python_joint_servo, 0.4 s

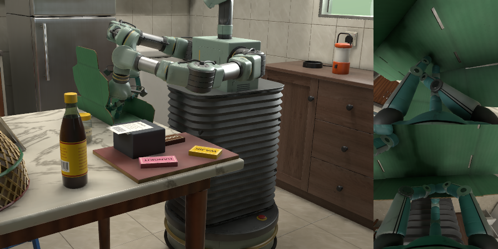R joints 106 17 -95 98 -110 107 -14, 466 -29 57, 0 0 -100, -50 -86 0, 1, tips 0 -7 142, 7 2 140, -10 4 142. L joints 88 26 -78 83 -116 102 116, 564 65 22, 2 -32 -95, 0 95 -32, 30, tips 0 -34 130, 12 -12 155, -15 -8 156. Torso joints 138. Base. Camera 1194 1570 453, -51 -81 -27, -85 53 2
right.servo_j([1.843, 0.304, -1.650, 1.716, -1.913, 1.866, -0.240])
right.gripper.move(0.001)
right.move_thumb(0.000, -0.007, 0.142)
right.move_index(0.007, 0.002, 0.140)
right.move_middle(-0.010, 0.004, 0.142)
left.servo_j([1.540, 0.460, -1.366, 1.457, -2.016, 1.774, 2.016])
left.gripper.move(0.030)
left.move_thumb(0.000, -0.034, 0.130)
left.move_index(0.012, -0.012, 0.155)
left.move_middle(-0.015, -0.008, 0.156)
torso.move(0.138)
base.move(0.000, 0.000, 0.000)

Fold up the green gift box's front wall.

right.servo_j([1.837, 0.311, -1.653, 1.722, -1.915, 1.863, -0.239])
right.gripper.move(0.000)
right.move_thumb(0.000, 0.006, 0.134)
right.move_index(-0.010, -0.006, 0.129)
right.move_middle(0.009, -0.005, 0.129)
left.servo_j([1.540, 0.451, -1.378, 1.441, -2.011, 1.788, 2.005])
left.gripper.move(0.028)
left.move_thumb(0.000, -0.033, 0.130)
left.move_index(0.013, -0.013, 0.155)
left.move_middle(-0.014, -0.002, 0.154)
